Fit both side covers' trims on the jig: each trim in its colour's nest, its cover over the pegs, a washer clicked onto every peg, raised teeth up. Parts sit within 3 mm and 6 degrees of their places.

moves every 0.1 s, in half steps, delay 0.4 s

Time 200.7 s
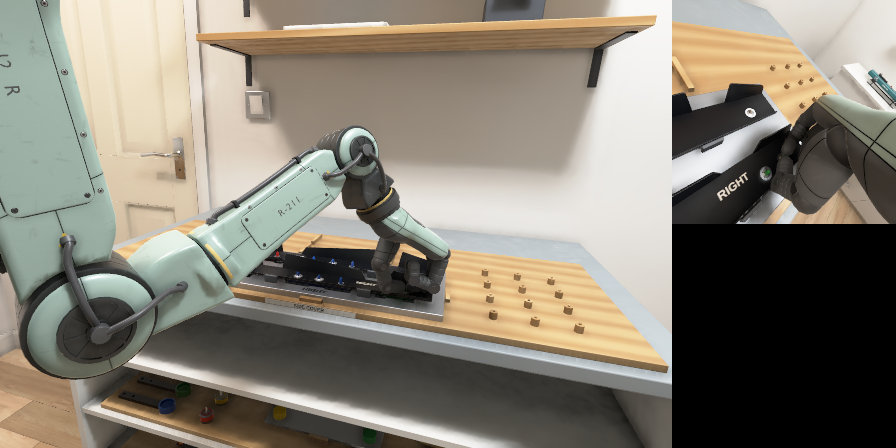C515 R528571394495600503598504517000t523543626i525569628m508552585r487548576e442545330

Rt500501500i500499500
Ri500498500
Rt500501500
R500498500i500498500
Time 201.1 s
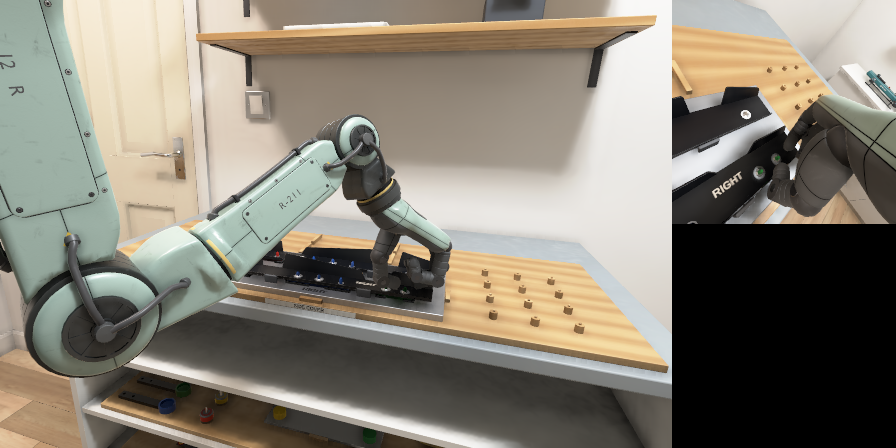C515 R528567392495600503598504517011t523535629i523578631m508553589r487548580e443544330

R495486503t500504500i501495500
R488474511i501495500
R467480536i501495500
R444494560502498499500t500502500i501495500
R430500572i500495500
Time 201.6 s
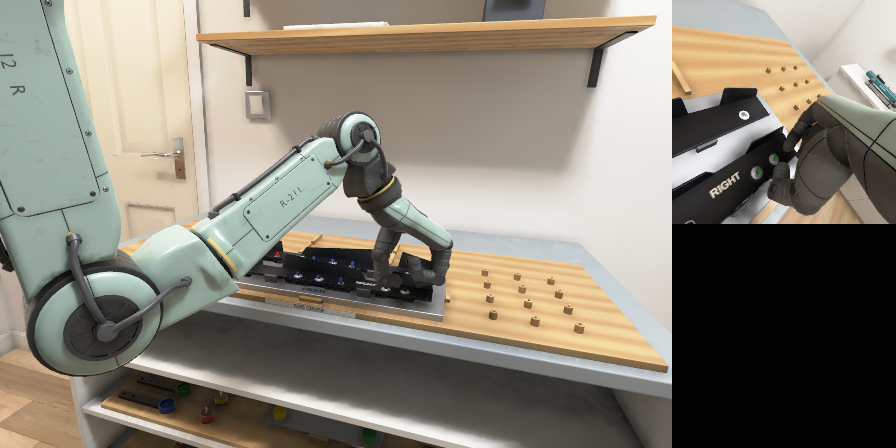C515 R528566392495600503598504517008t523537629i524575631m508553589r487548580e443544330

R426500577503500501500t499503500i500495500
R427500579t499504500i500495500
R426502577t500505500i501495500
R426500577503500501500t500505500
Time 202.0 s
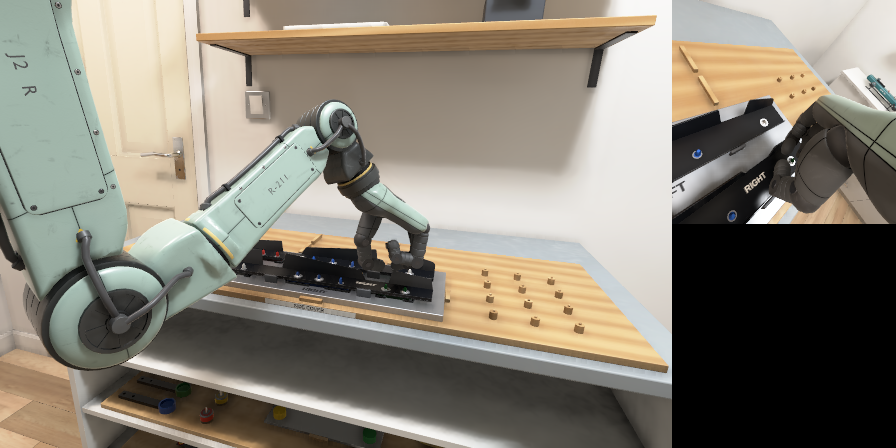C515 R515564406496600503598503518000t523541629i525568631m508553589r487548580e442544332

R424500578t500505499
R424500578503498501500t500505499
R427500579503498501500t500501499i500498499m500500499r500500499
R429500578m500500498r500501498
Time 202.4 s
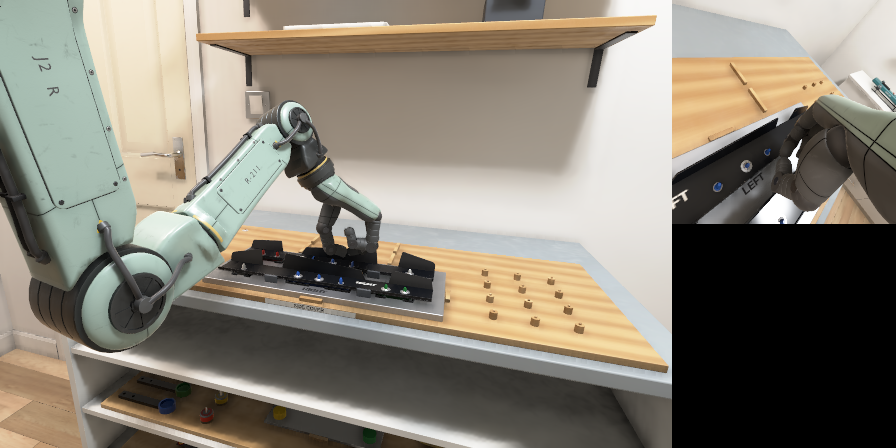C515 R501563421497600504598503517000t522545629i525563631m508553589r487548580e442543339

R426500577503500501500i500498499
R426500577m500499498r500501498
R426500577503498501500
R426500577504498500500r500500499
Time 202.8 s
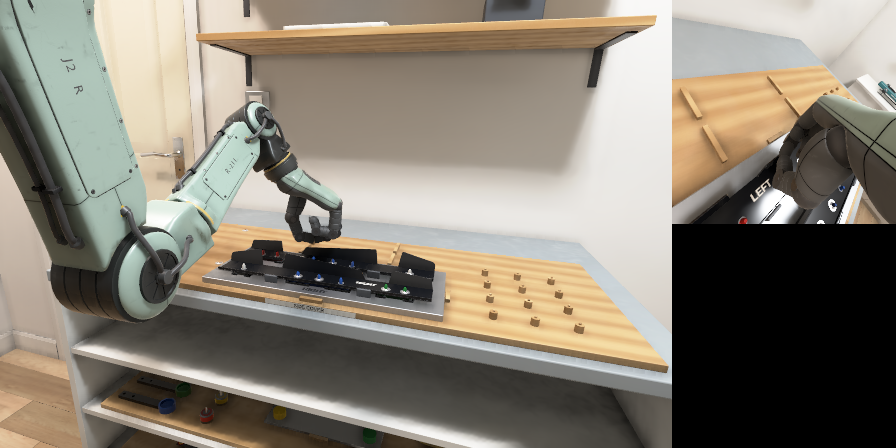C515 R484564438497600506598502518000t522547629i525563631m508553588r487548579e440541349

R426500577
R428498576503500501500m500500499
R426498577504500503500
R426500577
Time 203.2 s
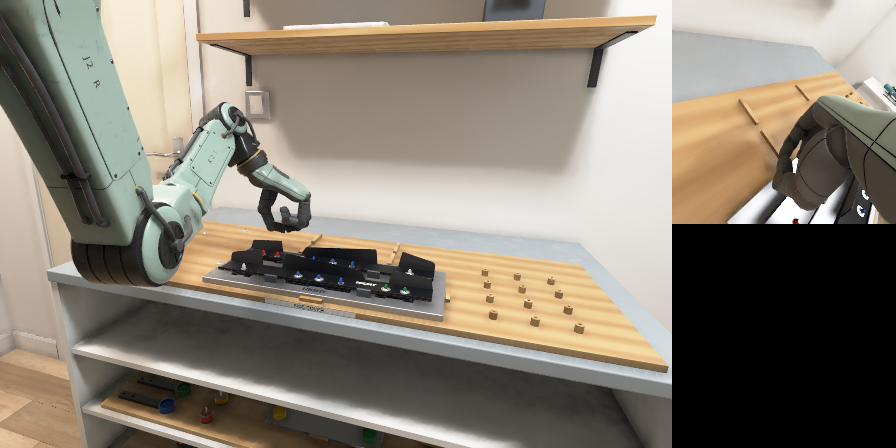C515 R466564458498600508598501518000t522546629i525562631m508552587r487549577e436537361

R428502576503500501500
R432508571
R440514562504498500500
R458520544
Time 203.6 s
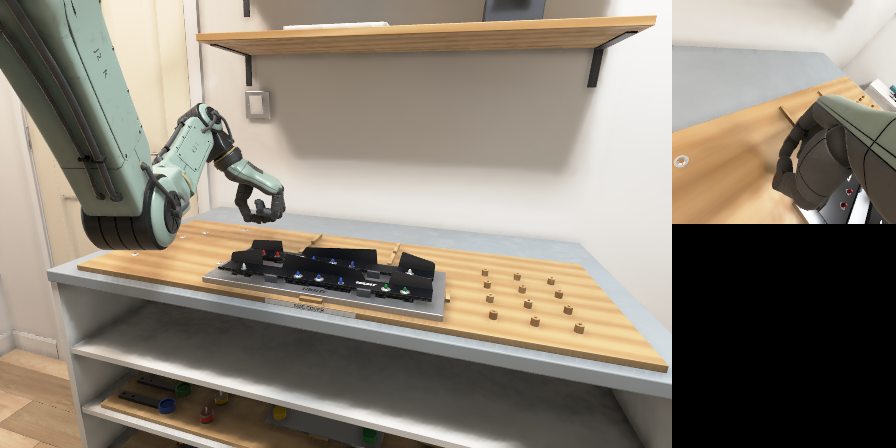C515 R449564475497600509598501518000t522546629i525562631m508552586r487549577e430530376

R475524525
R491516512
hold
R502500499
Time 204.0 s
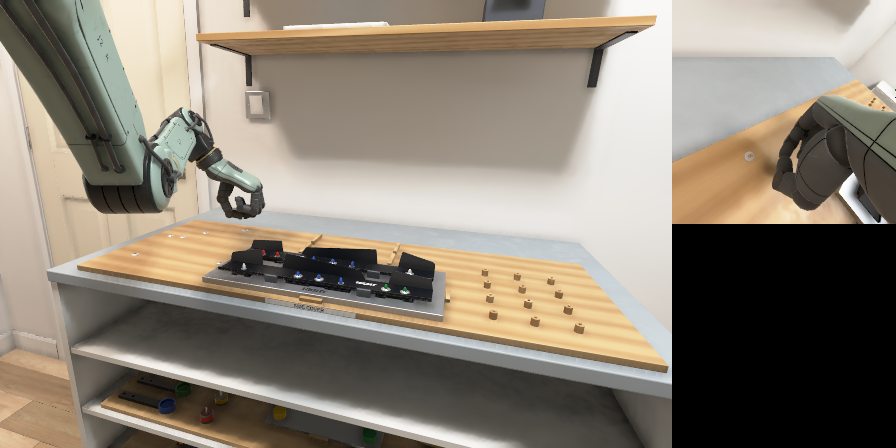C515 R438567487498599510598500519000t522546629i525562631m508552586r487549577e424522387

hold
Ri500499499
Rt501498499i500503499m500500501
Rt501493500i499510500m499500503r500499502
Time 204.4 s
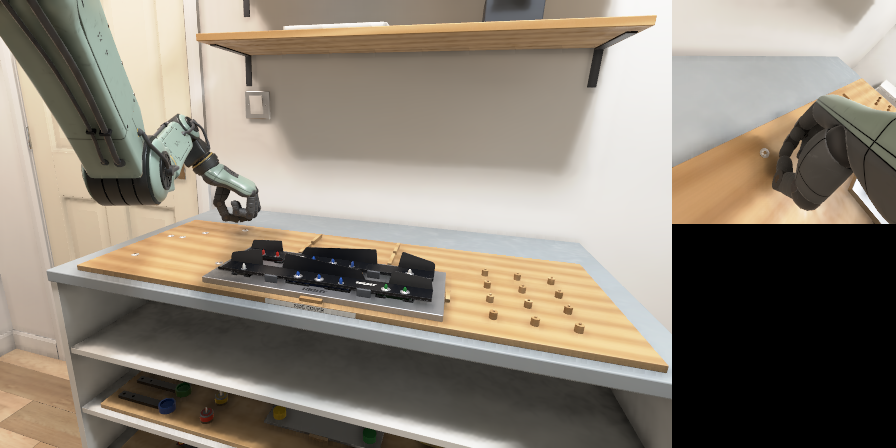C515 R437569488498599511598500519000t522546629i525562631m508552586r487549577e423521388

Rt500489501i498515500r500499503
Rt500490500m500500503
Ri499507500
hold
hold
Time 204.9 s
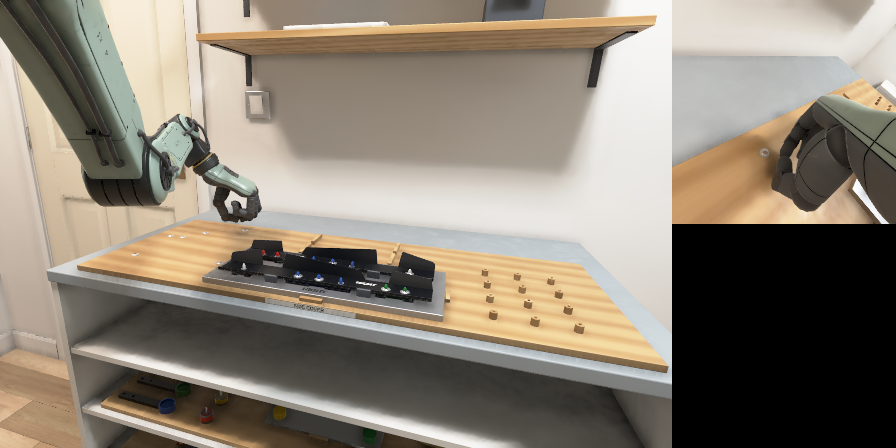C515 R437569488498599511598500519002t523540629i524571631m508552588r487548578e424521387

hold
hold
R501500502
R505510513
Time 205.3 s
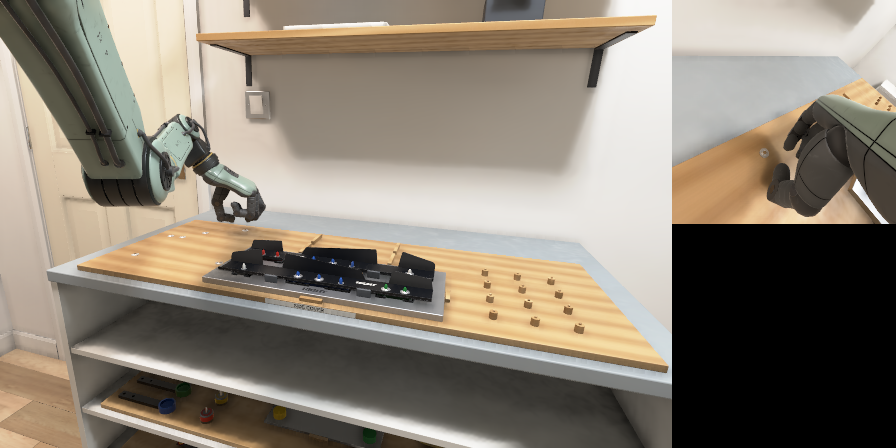C515 R437569488498599511598500519012t522534628i523578631m508552590r487548580e424521387

R509520525500502500500
R508526527
R507528526
R505526513
R502520504
R500510500
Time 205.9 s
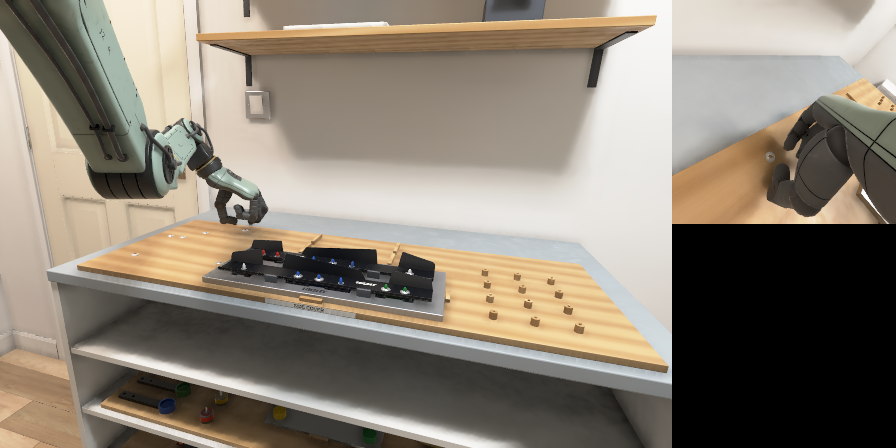C515 R438574493498599511598500518012t522534628i523578631m508552590r487548580e424518392

hold
hold
Rt500503500i500497500
Rt500505500i501496500
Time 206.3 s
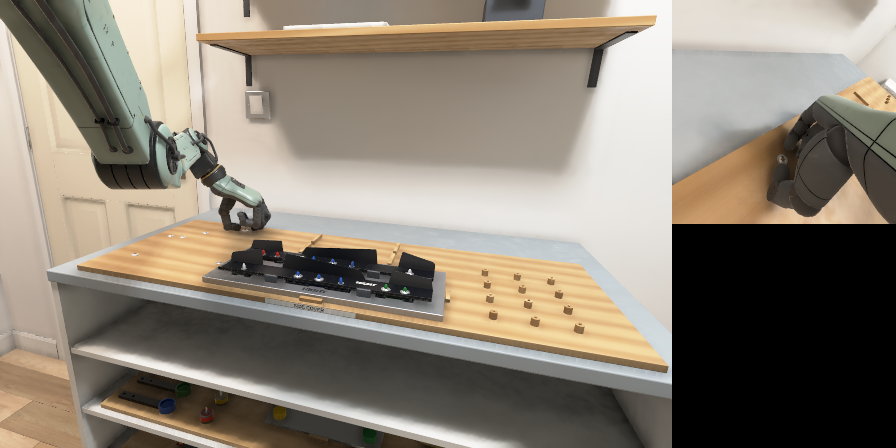C515 R439577494498599511598500518012t522534628i523578630m508552590r487548580e424516393

hold
Ri501495500
hold
Rt500501500i500496500
Rt500502500i500496500
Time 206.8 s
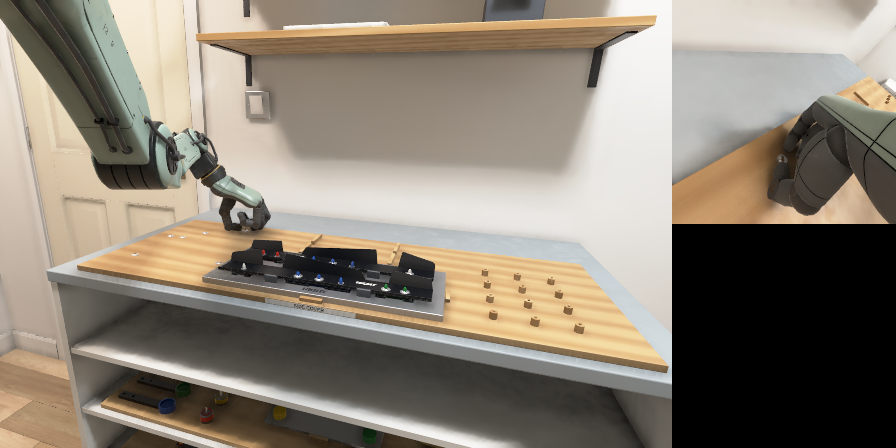C515 R439577494498599511598500518007t522538628i524575630m508552590r487548580e424516393

Ri500496500
Rt500503501i500496501
Rt500504501i501496501
Rt500501500i500498500
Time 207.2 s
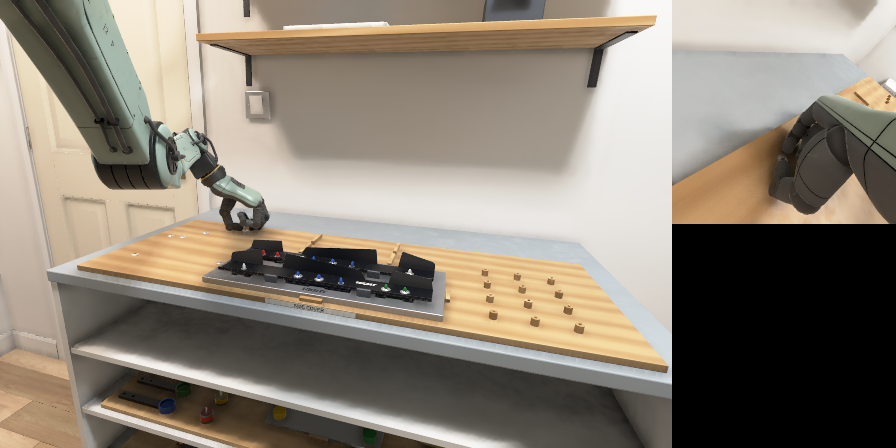C515 R439577494498599511598500518003t522540628i524570630m508552590r487548580e424516393

Rm500500498r500500499
Ri500499498m500500497r500501497
Rt500501499m500500497
Rm500500497r500501497
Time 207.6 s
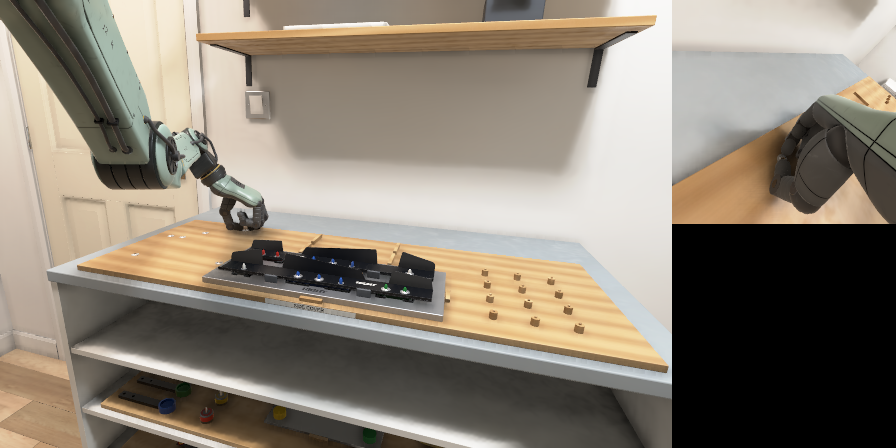C515 R439576494498599512598500518001t522541629i525569632m508552590r487548580e424516393

hold
hold
hold
hold
hold
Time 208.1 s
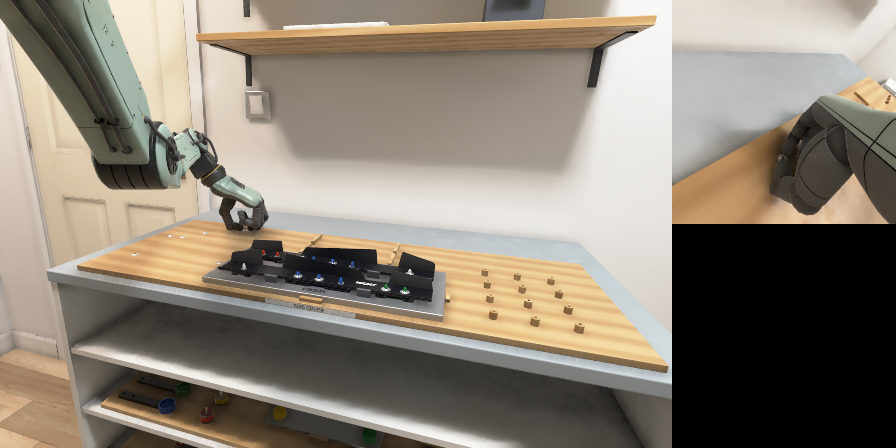C515 R439577494498599511598500518001t522540628i524569630m508552585r487549576e424516393

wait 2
R499500498
R499494498
R500488500
R500482500m500500499r500500499
R500476500
R500466500
R511456487
R527452467
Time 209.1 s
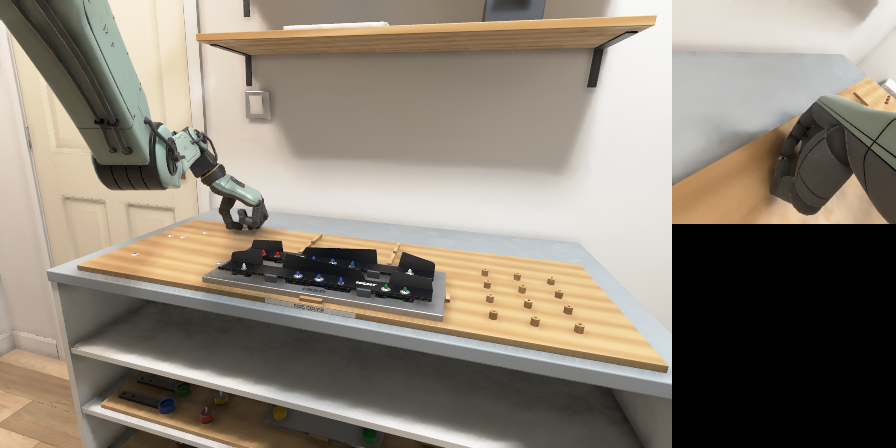C515 R439574494498599511598500518001t522540628i524569630m508552585r487549575e424517393

R547464445
R562482430498500501500
R571498420
R572502420
